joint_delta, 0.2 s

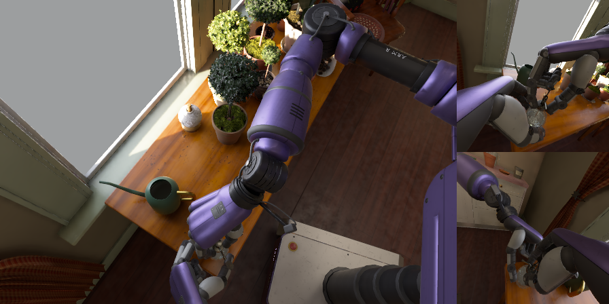R joints 89 27 -95 115 57 -54 61, 618 74 103, -13 14 -98, 75 66 -1, 10, tips 26 54 217, 34 106 218, 7 76 124, -18 71 111, -37 69 100. L joints 54 54 -76 113 84 -19 40, 622 78 40, -28 -77 -57, -94 33 0, 63, tips 27 -36 218, 42 -125 220, 11 -126 219, -18 -74 99, -39 -73 90. Torso joints 396. Camera 599 203 1062, 8 -42 -90, -95 -30 5

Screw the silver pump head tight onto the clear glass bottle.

R495494504511465463562490t503522494i499479493m502500494r500501495l501501496 L469506522527337504662485t502467493i498516497m500515496r500499500l501500500
